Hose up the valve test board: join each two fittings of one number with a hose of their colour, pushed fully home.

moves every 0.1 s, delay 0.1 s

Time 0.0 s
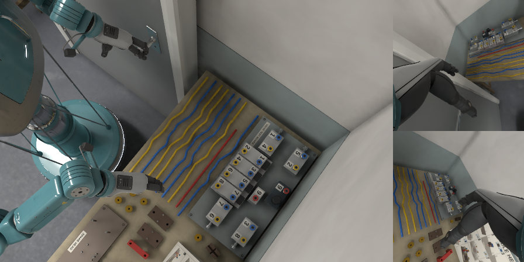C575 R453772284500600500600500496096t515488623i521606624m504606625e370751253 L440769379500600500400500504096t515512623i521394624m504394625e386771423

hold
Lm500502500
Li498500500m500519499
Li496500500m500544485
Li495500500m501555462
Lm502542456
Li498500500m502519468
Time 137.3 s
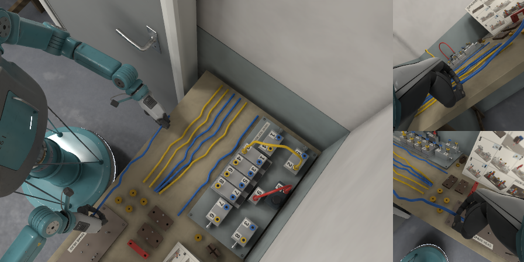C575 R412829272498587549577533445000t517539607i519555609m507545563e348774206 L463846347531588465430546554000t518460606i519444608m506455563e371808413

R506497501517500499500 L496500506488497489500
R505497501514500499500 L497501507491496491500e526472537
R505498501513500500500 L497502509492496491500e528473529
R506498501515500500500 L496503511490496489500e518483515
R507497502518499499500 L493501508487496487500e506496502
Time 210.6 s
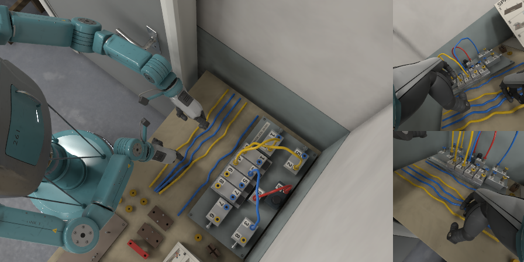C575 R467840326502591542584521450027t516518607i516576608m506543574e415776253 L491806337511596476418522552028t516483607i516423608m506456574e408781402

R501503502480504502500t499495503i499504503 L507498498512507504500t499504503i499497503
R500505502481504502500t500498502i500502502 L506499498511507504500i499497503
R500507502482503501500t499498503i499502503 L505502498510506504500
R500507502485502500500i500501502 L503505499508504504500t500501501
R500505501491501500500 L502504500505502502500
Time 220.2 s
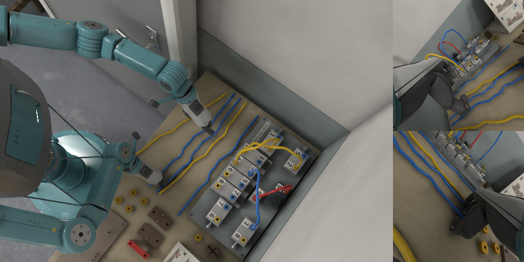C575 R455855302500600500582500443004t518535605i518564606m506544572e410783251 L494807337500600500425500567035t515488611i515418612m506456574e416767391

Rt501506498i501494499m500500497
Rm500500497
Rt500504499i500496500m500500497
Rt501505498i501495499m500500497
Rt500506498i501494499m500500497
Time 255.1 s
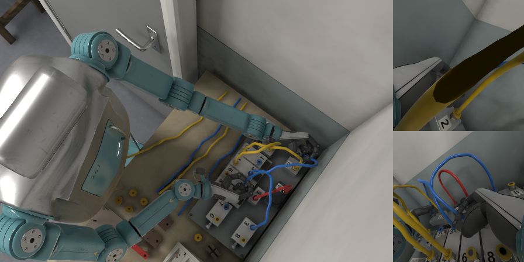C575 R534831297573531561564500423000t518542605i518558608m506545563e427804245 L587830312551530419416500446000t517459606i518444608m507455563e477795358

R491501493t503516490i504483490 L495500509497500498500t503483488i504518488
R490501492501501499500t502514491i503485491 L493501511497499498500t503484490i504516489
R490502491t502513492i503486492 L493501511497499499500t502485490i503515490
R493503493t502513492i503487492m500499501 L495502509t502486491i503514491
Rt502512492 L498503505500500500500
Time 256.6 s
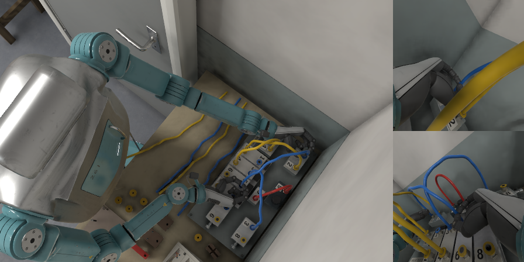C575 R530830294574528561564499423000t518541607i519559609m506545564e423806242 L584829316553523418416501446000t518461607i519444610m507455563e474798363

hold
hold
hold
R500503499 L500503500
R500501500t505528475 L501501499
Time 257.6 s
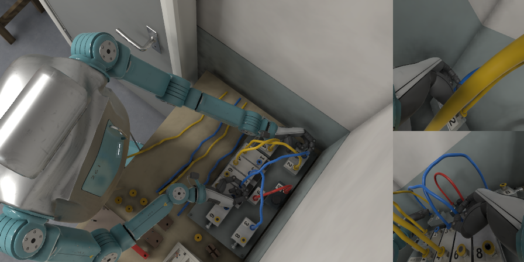C575 R531832294574529561564500423000t518538606i519559607m506543570e423806242 L585831316552524418416500446000t518463606i518443607m507457570e474798362

Rt499495500i499503500m500500502 Lt500504500i499496500
Rt500499499i500501500m500500501 L500499500t500501500i500499500m500500501
R501499500
R504495500 L503497498
R507491500 L505495496i500501500
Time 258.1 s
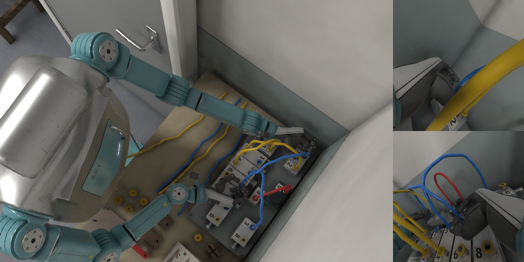C575 R531831294574529561564500423006t517532606i518562608m506543574e423806242 L585830316552524418416500446006t517468606i518438607m506456574e474798363

R506493500 L504495496
hold
hold
Rt500503500i500497500 Lt500497500i500502500
Rt500505500i500495500 Lt500495500i500505500
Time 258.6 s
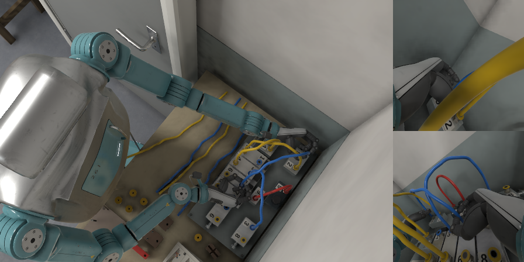C575 R532829294574529561564500423006t517532606i518562608m506543574e424806242 L586829315552524418416500446006t517468606i518438607m506456574e475797362

hold
Ri501495500 Li500505500
Ri501495500 Li500505500
Rt500502500i501495500 Lt500498500i501505500
Rt501503497i501495497 Lt500503500i501505500
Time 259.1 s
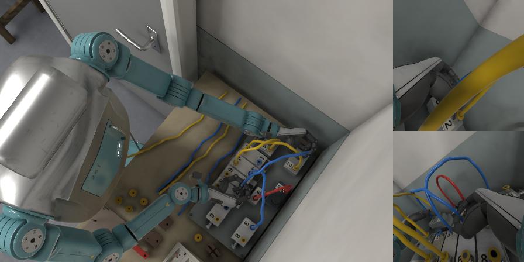C575 R532829294574529561564500423000t518535607i519556609m506543574e424806242 L586829315552524418416500446000t518464607i518444608m506456574e475797362

Rt501512493i502488492m500500497 Lt500496497i501505497
Rt502515491i503485490 Lt501487492i502512492m500500497
Rm500500497 Lt502483491i503514490
R500501500m500500497 L500501500m500500497
R500505500t501514492m500500497 L500505500t501485492m500500497
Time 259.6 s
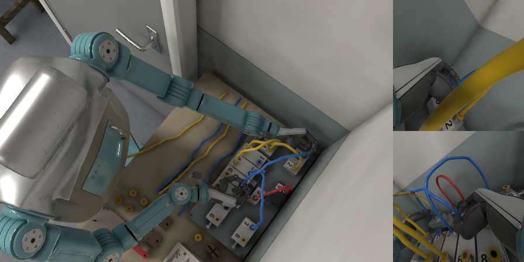C575 R532829294574529561564500423000t518536606i519554608m507543571e424806242 L586829315552524418416500446000t518464606i519446608m506456572e475797362

R499510500m500500497e501500500 L500510500m500500497
R499510499t501516491i503485490m500500497e501500499 L499510500t501483491i503515490m500500497
R500509498t502519489i504482488m500500497 Lt502481488i504518487m500500497
Rt502521487i504480486m500500497 L500509501t503478486i505520485m500500497
Rt503524484i505478483m500500497 Lt503476484i505522483m500500497
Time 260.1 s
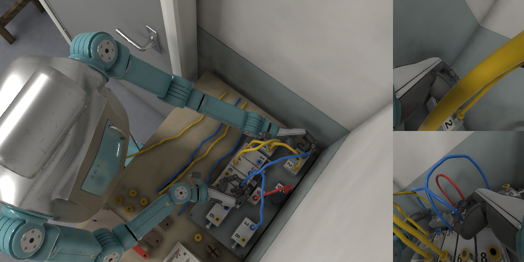C575 R532830294574528561564499423000t519536605i519554607m507544566e425805242 L586829315553523418416501446000t518464606i519446607m506456567e476796361

Rt503526482i505476481m500501498 Lt504474481i506524480m500500497
R500509498t504528480i506475479m500501498 L499509501t504472480i506525479
R501513497m500501499 L498513501t504472480m500499498
R501517496500500501500 L498517502
R501520496i506475480 L497520501
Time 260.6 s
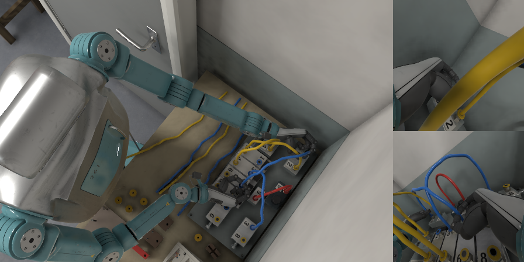C575 R533830294574528561564499423000t519537605i519554606m507545563e425805243 L586830315553523418416501446000t518463605i519446607m506456563e477796361

R500522496t503527481 L497522501
R501519496i506475481 L499522501
R501517495 L500517503
hold
R500516495 L499517502
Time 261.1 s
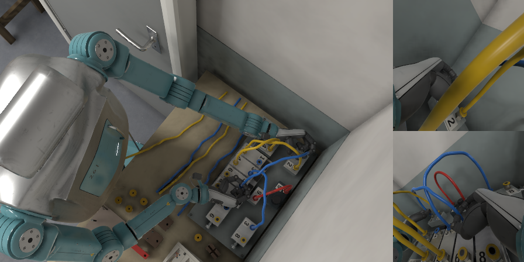C575 R533832294574528562564499423000t519537604i519554606m507545563e425805244 L586832315553523418416502446000t519463605i519446606m506455563e479794359

hold
hold
hold
R499508496 L498509502
R498501497 L499501501
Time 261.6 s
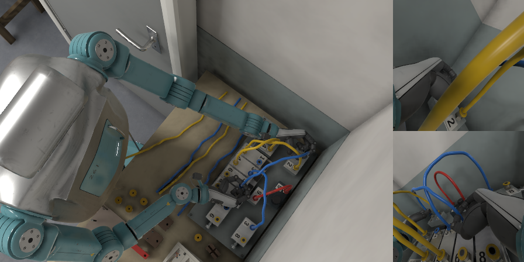C575 R533832294574528561564499423000t519537604i519554606m507545563e425805244 L586832314553523418416501446000t519463604i519446606m506455563e479794359

R498498498 L500498501
R498497499i506475480 L500496501
R499497499t504528479i507474479 L500496501
Ri507474478
Rt503527480i506475480 Lt504474481i506525480m500500499
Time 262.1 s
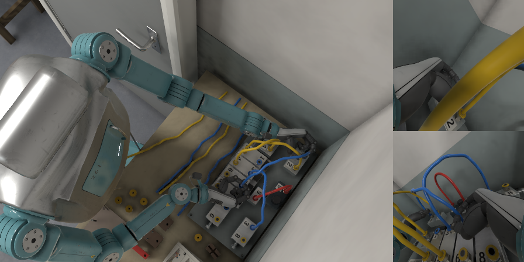C575 R532831294574529561564500423000t518537606i519554607m507545563e424806242 L586831315552525418416500446000t518463605i519446607m506455563e476797361

Rt503524483i506477483m500501498 Lt503477484i505522483m500499498
Rt502520487i504480487 Lt502480488i504519487m500499497
Rt502517490i504483490m500501498 Lt502484491i504516490
R499499500t501514492i503486492 L500497500t501486493i503514492m500500499
Rm500500501 Lt501486492m500500501
R499499500t501515491i503485491
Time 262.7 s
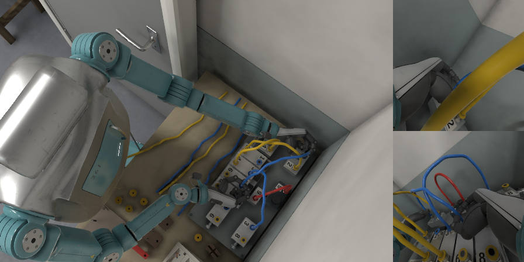C575 R532831294574529561564500423000t518536606i519554608m507546561e424806242 L586830315552524418416500446000t518463606i519446608m506454560e476797361

Lm500500502
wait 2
R499500500 L499499499t502484490i504516490
R499501500i503486491m500499501 L499500499t502482489i504517489m500501501
Rt501510494i502491494m500499503 Lt501488493i502510493m500500502
Rt500500499i500503498m500498507 Lt500499499i500498498m500501506
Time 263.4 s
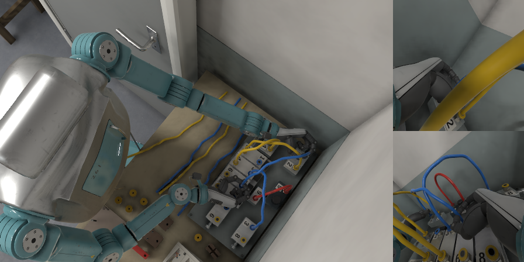C575 R532831294574529561564500423000t518536606i519554608m507545562e424806242 L586830315552524418416500446000t518464606i519446608m506455562e476797361

Rt499493501i499511500m500500508 Lt499507501i498490500m500501510
Rt498491502i496512500m500498508 Lt499509502i498488500m500502508
Rt499491502i497509500m500500506 Lt500510502i498490500m500500506
Rt499497500i498503500 Lt500504499i499496500
Rt500500499 Lt500500499i499500500m500500502
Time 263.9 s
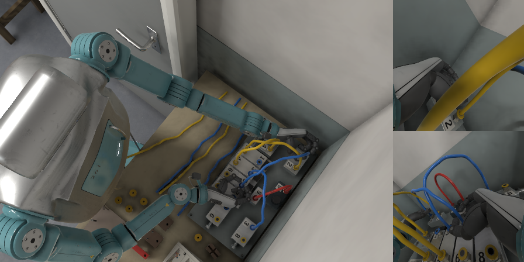C575 R532831294574529561564500423012t517527608i518566608m507543573e424806242 L586830314552524418416500446013t517473608i518434607m506456573e476797361

R499500499i500499500 L499501502
R492497493 L495497509i500501500
R486495488 L490490515
R485495488e489501481 L490476514501500501500
R489496489499499501500e493499482 L492464510504499503500e484510513
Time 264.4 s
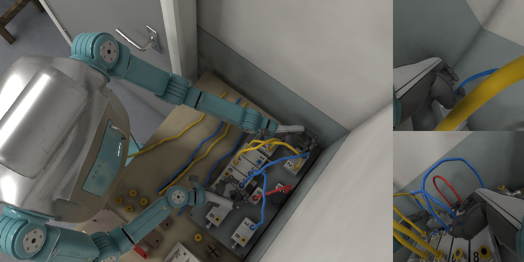C575 R529830291574529561564500423011t517528607i517566608m507544574e421807239 L584828318552524418416500446012t517472607i517434608m506457575e472800365

R492497491499498503500e494498485 L496459504508497507500e490506501
R494498492499497504500e495499487 L498457500512495510500e501499495
R494499492498496505500e496498487 L500455496515495511500e515490499
R493499491498496505500e496497485 L501455495516495511500e526482503
R491498488498496505500e495495479 L502456493517496511500e531476498
